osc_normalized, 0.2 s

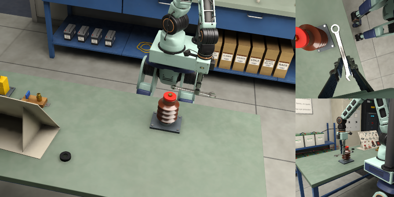R 353 188 154, 0 0 -100, -100 -1 0, 18. Base. Camera 1736 218 1205, -75 -14 -64, -25 97 8

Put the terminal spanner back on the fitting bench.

[0.002, 0.242, -0.137, 0.002, 0.003, 0.122, 0.90, 0.000, 0.000, 0.000]
